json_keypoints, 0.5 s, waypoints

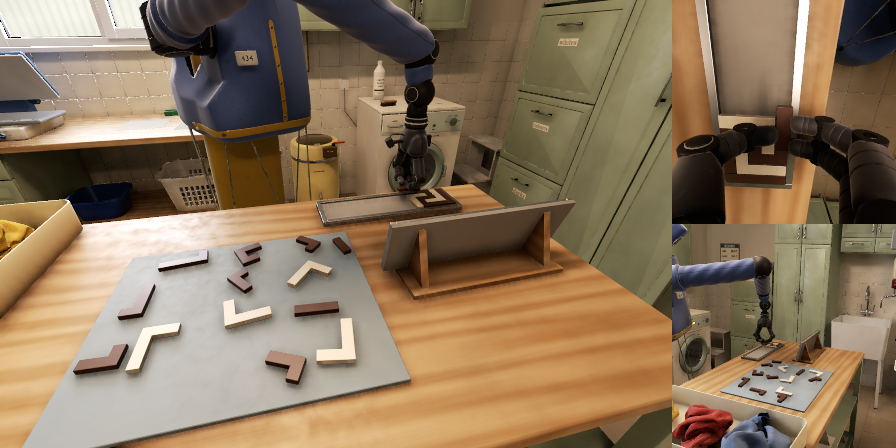R 646 200 44, 1 -1 -100, -91 42 -1, 12, tips 0 -18 159, 15 16 160, -15 16 160. Camera 1202 -486 430, -69 51 -52, 60 80 -1
{"arm": {"points": [645.8, 200.9, 164.1, 660.9, 193.3, 44.3, 631.9, 206.8, 44.0], "thumb": [0.0, -18.4, 158.6], "index": [15.2, 16.0, 160.5], "middle": [-15.2, 16.2, 160.1]}}

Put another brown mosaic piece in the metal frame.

{"arm": {"points": [646.1, 201.2, 162.0, 656.1, 196.6, 42.1, 637.9, 205.0, 41.9], "thumb": [0.0, -13.4, 155.6], "index": [15.2, 11.2, 158.3], "middle": [-15.2, 12.9, 158.3]}}
